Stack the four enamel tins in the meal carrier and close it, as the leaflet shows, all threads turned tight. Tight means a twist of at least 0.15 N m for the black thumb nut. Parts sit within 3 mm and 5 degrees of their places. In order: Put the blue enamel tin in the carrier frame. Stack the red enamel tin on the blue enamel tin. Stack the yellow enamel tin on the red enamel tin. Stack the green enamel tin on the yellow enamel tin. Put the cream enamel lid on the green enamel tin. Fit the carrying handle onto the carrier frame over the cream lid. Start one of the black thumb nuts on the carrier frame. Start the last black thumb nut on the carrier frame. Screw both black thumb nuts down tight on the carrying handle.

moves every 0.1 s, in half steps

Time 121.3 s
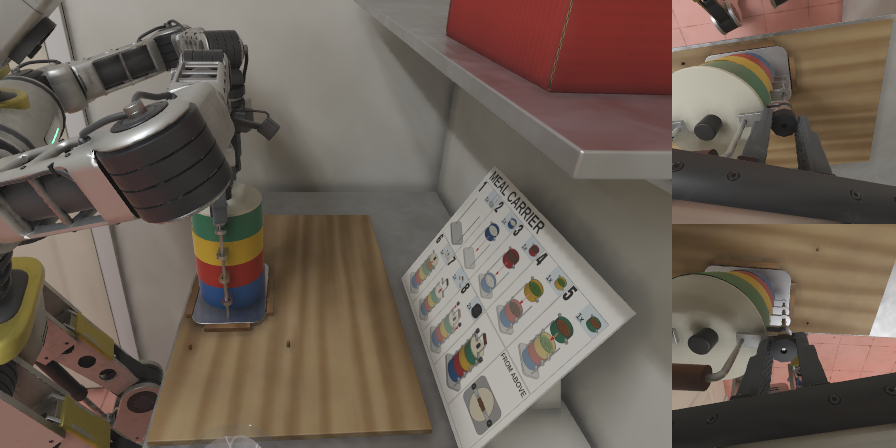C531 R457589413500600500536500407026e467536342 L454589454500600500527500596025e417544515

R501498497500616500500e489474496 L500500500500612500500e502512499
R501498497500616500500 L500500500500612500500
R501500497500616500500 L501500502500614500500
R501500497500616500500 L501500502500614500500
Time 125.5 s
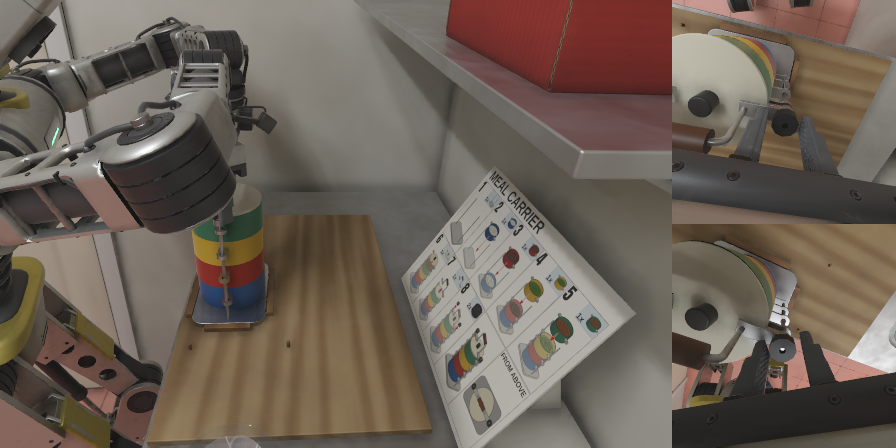C531 R457589413500600500564500424035e468539342 L454589454500600500493500600034e416542515

R498500501500478500500e500498500 L500500500500480500500
R500500500501564502500 L500500500500564500500
R502500499500606500500 L500500500500604500500
R502500499500614500500 L500500500500612500500
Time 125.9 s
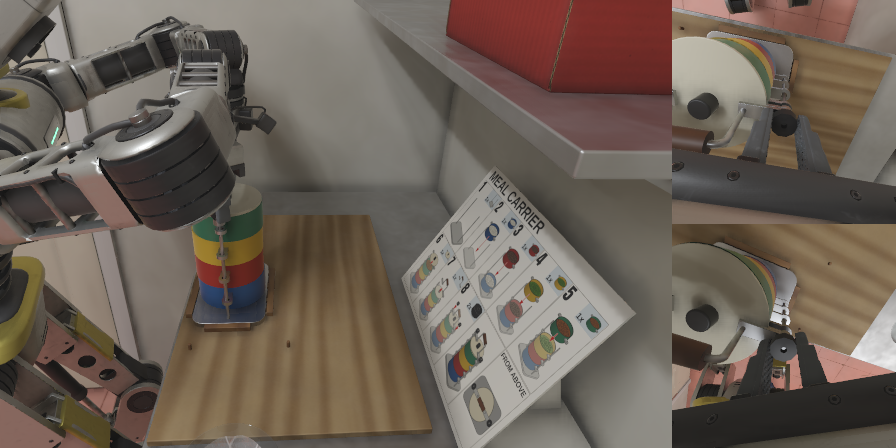C531 R457589413500600500554500416025e467537342 L454589454500600500506500600025e416543515

R502500499500614500500e490476498 L500500500500614500500
R502500499500616500500 L500500500500614500500
R502500499500616500500 L500500500500614500500e504512498
R501500497500614500500 L500500500500614500500
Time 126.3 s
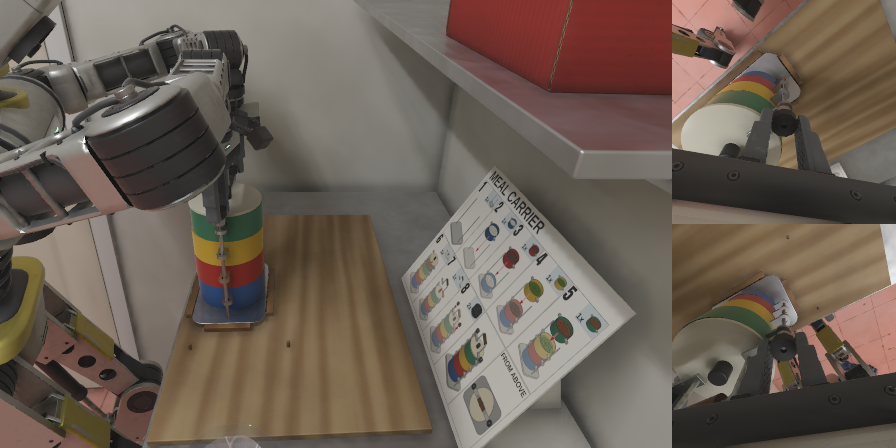C531 R457589413500600500473500404025e465533342 L454589454500600500578500562025e417547515

R501500497500614500500e488476497 L501500502500614500500
R501500497500600500510 L501500502500598500510
R501500497500522500509 L501500502500520500509
R501500497500438500500 L500500500500436500500e497486499
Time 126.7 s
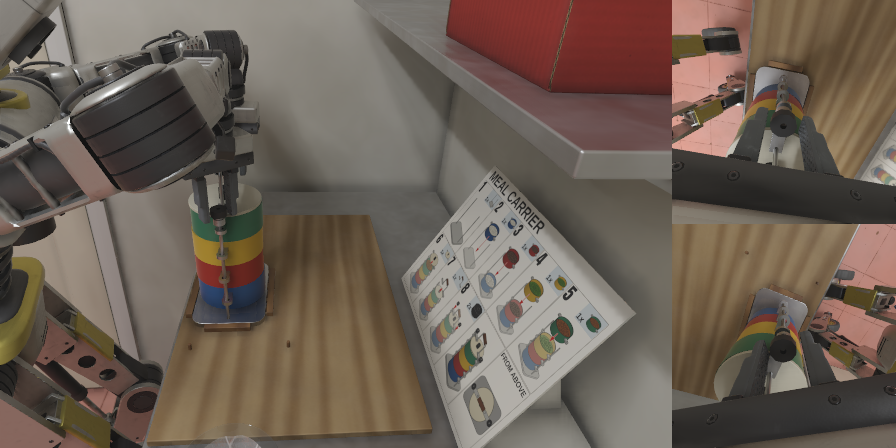C531 R457589413500600500426500433035e464530342 L454589454500600499599500511034e418550515

R502500499500396500500 L500500500500396500500
R500500500500388500500 L500500500500388500500
R500500500500386500500e508518498 L500500500501386502500
R500502500500386500500 L502500499500386500500
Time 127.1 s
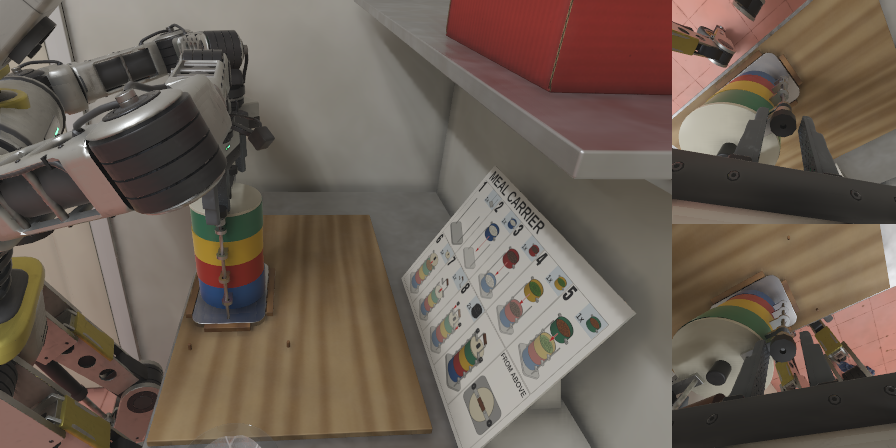C531 R457589413500600500486500401034e466534341 L454589454500600500570500572034e417546515

R500500500500386500500 L502500499500386500500e495478498
R500500500500386500500 L500500500500386500500
R500500500500386500500 L500500500500386500500
R500500500500402500466 L498500501500402500466
